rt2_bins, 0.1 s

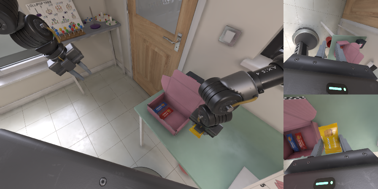R 405 -183 986, 20 -14 -97, -56 -83 1, 51. L 432 350 1169, 25 -27 -93, 71 -61 36, 30. Base. Camera 122 20 1536, 58 15 -80, 25 -97 0

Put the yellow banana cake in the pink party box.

0 140 146 125 128 128 128 148 128 128 128 128 128 128 186 128 128 128
